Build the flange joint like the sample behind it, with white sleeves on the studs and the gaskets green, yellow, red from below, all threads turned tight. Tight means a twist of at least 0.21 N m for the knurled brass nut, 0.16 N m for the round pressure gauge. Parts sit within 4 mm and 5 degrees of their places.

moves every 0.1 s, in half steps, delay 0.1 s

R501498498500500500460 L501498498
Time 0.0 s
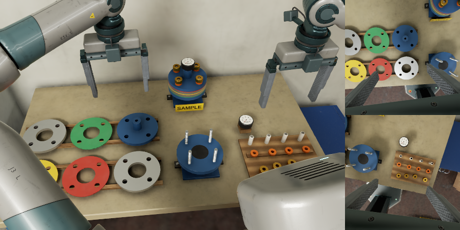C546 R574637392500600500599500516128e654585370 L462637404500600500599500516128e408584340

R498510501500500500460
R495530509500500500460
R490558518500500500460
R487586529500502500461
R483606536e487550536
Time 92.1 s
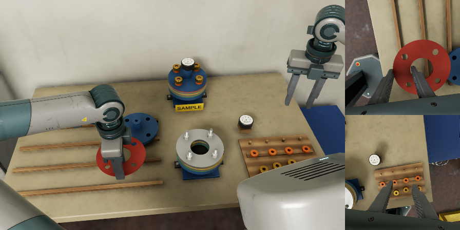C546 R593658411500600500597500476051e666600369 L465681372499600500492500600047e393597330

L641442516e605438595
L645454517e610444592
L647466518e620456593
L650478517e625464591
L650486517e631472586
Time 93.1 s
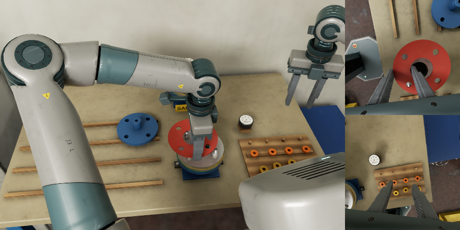C546 R593658411500600500597500476051e666600369 L517673379499600500492500600047e438583361

L525510501e523508515
hold
hold
hold
hold
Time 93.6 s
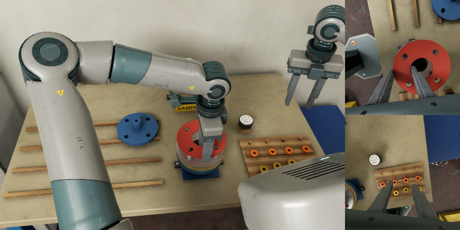C546 R593658411500600500597500476051e666600369 L521675380500600500492500600047e441583362

hold
hold
L495498496
hold
hold
hold
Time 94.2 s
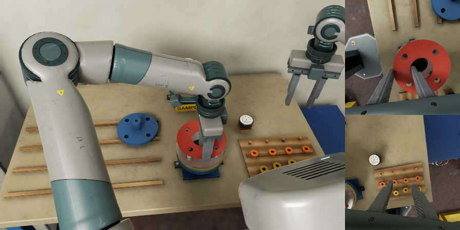C546 R593658411500600500597500476051e666600368 L520675380500600500492500600047e441583362

hold
L499500498
L498504499
L498508499
L498512499
L499514498
L499514498
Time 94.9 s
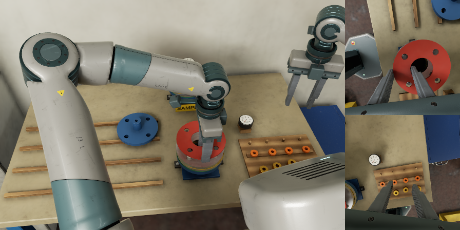C546 R593658411500600500597500476051e666600368 L520676380500600500492500600047e441584363

L499514498
L499512498
L499514498
L499514498
L499514498
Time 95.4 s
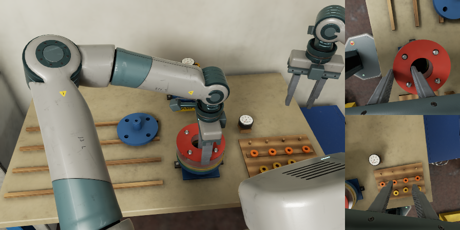C546 R593658411500600500597500476051e666600368 L520679380500600500492500600047e441586364

L499514498
L499512498
L499512498
L499512498
L499514498
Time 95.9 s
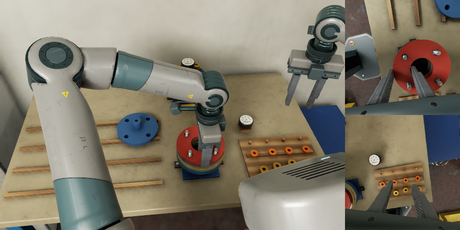C546 R593658411500600500597500476051e666600368 L520682380500600500492500600047e441588365

L499514498
L499514498
L499512498500500500511
hold
hold
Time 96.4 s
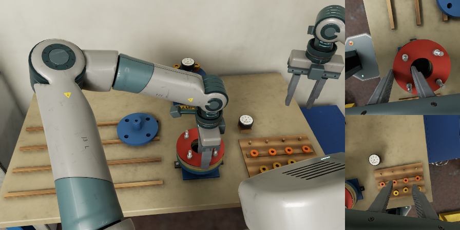C546 R593658411500600500597500476051e666600368 L520685380500600500492500600058e442589366

hold
hold
hold
L499476498
L496450499e494476486
L490414505501504498500e485458473
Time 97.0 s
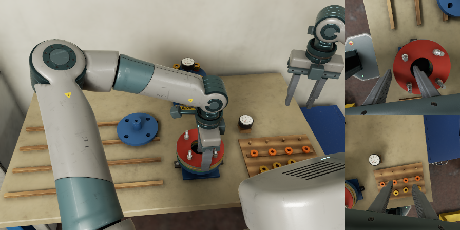C546 R593658411500600500597500476051e666600368 L520683380500600500492500600058e441588365

L479394513500510500500
L460406529500522500500
L442434547500534500492
L424472563500544500500
L418500571500548500500
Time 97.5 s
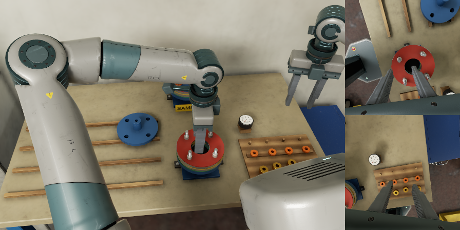C546 R593658411500600500597500476051e666600369 L513668386500600500507500600050e434584359

L413516572500550500500
L413522572500550500500
L414526570502550501500e454548494
L414528570502550501500
L413532572502550501500
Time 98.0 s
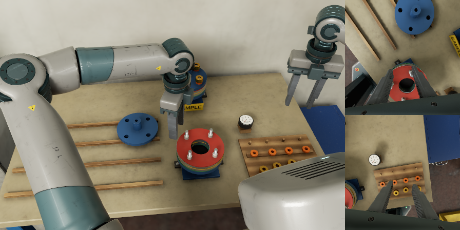C546 R593658411500600500597500476051e666600368 L497672400501600500538500592050e424594358

L413534572501550502500
L413536572501552502500
L413538572502552501500
L413538572502552501500
L414540570500550500500
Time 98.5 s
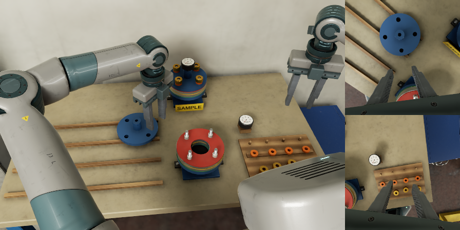C546 R593658411500600500597500476051e666600368 L481679414500600500567500574050e417603358

L416542570502550501500
L421544566502546501500e494540506
L433544555502540501500
L450540541502530501500
L470530524
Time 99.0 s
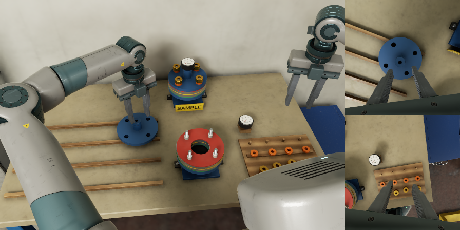C546 R593658411500600500597500476051e666600368 L467688427501600500585500552050e416611359

hold
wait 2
L499498498
hold
L499502498
L501516498
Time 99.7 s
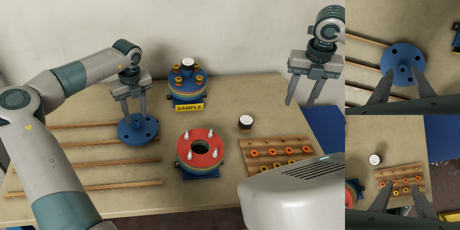C546 R593658411500600500597500476051e666600368 L465690428500600500587500549050e415612359

L501536498
L501550498
L501552498
L501542498
L499526498
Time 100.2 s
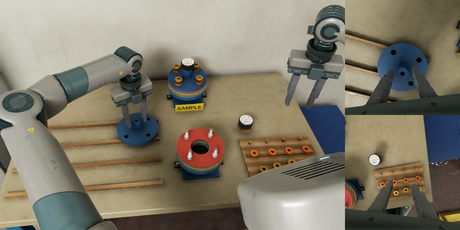C546 R593658411500600500597500476051e666600368 L465698428500600500587500549050e415617360

L499512498
hold
hold
L501500498500500500465
hold
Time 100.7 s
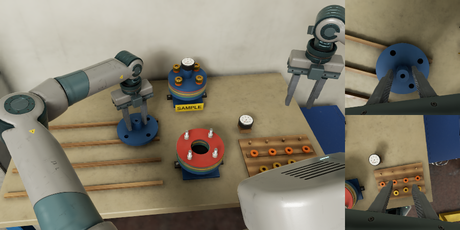C546 R593658411500600500597500476051e666600368 L465700428500600500587500549045e415618360

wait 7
L503500497
hold
hold
hold
L509476492
L519450487
L537416474
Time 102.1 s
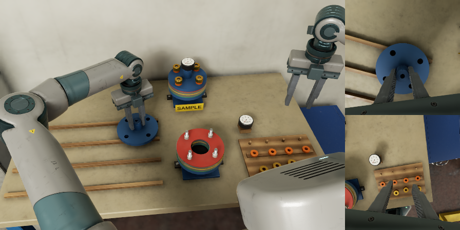C546 R593658412500600500597500476051e666600368 L466700428500600500587500549032e415618360

L557382463e517434499
L572352451502500501500e522418496
L580352443e528420498
L588362439e532426499
L595380435e539432503
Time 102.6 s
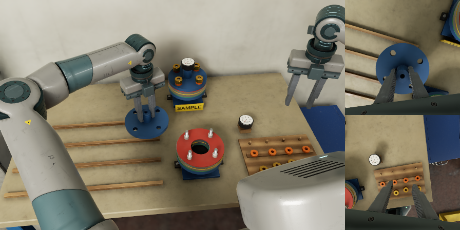C546 R593658411500600500597500476051e666600368 L479677420500600500587500549032e419604359

L606406428e544440507
L614430420e550450513
L623452414e557456518
L626472411e566466524
L625482413e571470526
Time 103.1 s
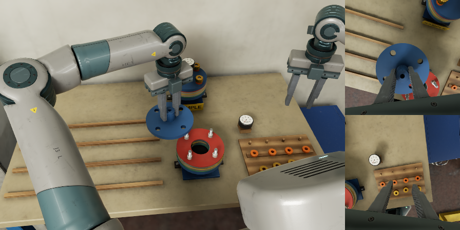C546 R593658411500600500597500476051e666600368 L500666405500600500587500549032e428595361

L620492415500498500500e573474527
L601502431e565486526
L573508445e552494522
L543508467e531500514
Le517502507
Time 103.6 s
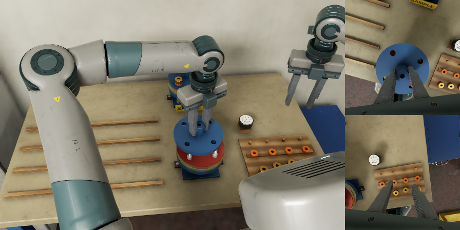C546 R593658411500600500597500476051e666600368 L519668393499600500587500550032e439592366

L505494491
hold
hold
hold
hold
